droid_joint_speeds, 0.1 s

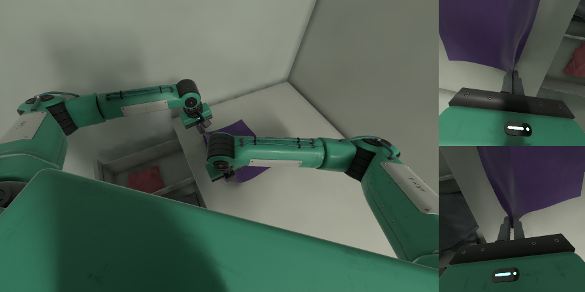R joints 63 9 -94 112 58 -99 65, 379 54 876, 9 -10 -99, 61 -78 13, 9. L joints 60 47 -78 105 66 -77 -84, 559 206 874, 9 -11 -99, -61 78 -14, 2. Torso joints 704. Base. Head 14 57. Camera 123 19 1481, 52 13 -84, 24 -97 0

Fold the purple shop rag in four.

[0.05, 0.34, 0.22, 0.11, 0.22, 0.17, -0.28, 0.93, 0.22, -0.34, -0.02, -0.30, 0.18, -0.39, -0.04, 1.00, -0.001, 0.000, 0.000, 0.00, 0.00, 0.00]
